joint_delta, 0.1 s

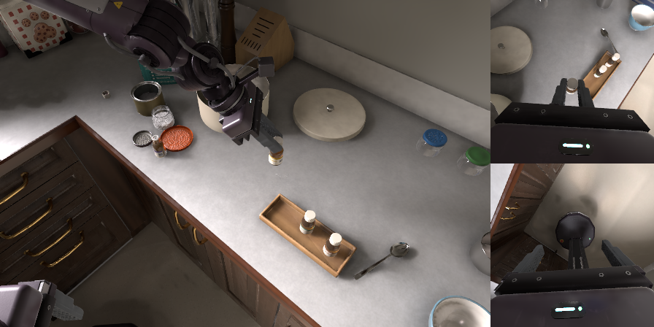R joints 157 13 -112 121 -46 52 -153, 307 14 272, 0 0 -100, 0 -100 0, 110. L joints -20 117 6 108 -31 4 116, 574 392 170, 62 -11 -78, -16 -99 1, 20. Torso joints 775. Camera 498 -16 645, 3 60 -80, 100 -6 -1

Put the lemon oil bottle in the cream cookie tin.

R502501500500499502498500 L588462411462490545427481 T499
